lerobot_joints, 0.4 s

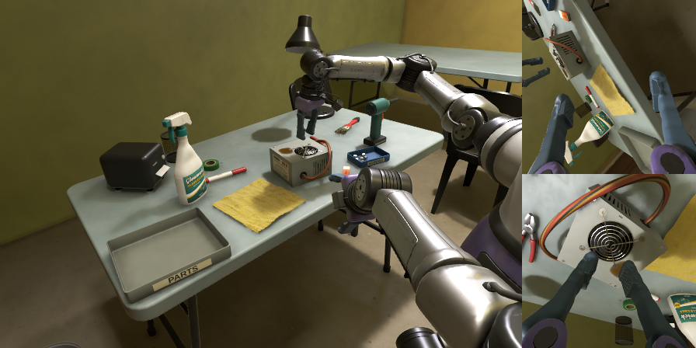R joints 19 100 -7 104 -88 96 -120, 382 -571 151, 10 -16 -98, 76 65 -3, 30. L joints 98 5 -94 101 -95 35 -76, 380 -212 124, 5 -78 -63, -2 63 -78, 100. Torso joints 38. Camera 582 389 548, -5 -88 -48, -99 9 -7
{"right_j1.pos": 19.3, "right_j2.pos": 100.5, "right_j3.pos": -6.7, "right_j4.pos": 103.5, "right_j5.pos": -87.5, "right_j6.pos": 96.1, "right_j7.pos": -119.9, "right_grip.pos": 30, "left_j1.pos": 97.8, "left_j2.pos": 5.3, "left_j3.pos": -94.1, "left_j4.pos": 101.0, "left_j5.pos": -95.3, "left_j6.pos": 34.9, "left_j7.pos": -75.7, "left_grip.pos": 100, "t1.pos": 38.2}

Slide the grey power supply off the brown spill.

{"right_j1.pos": 16.4, "right_j2.pos": 99.4, "right_j3.pos": -8.0, "right_j4.pos": 95.3, "right_j5.pos": -93.6, "right_j6.pos": 92.8, "right_j7.pos": -112.2, "right_grip.pos": 30, "left_j1.pos": 80.0, "left_j2.pos": 2.6, "left_j3.pos": -92.8, "left_j4.pos": 101.2, "left_j5.pos": -131.2, "left_j6.pos": 24.5, "left_j7.pos": -57.1, "left_grip.pos": 100, "t1.pos": 38.2}
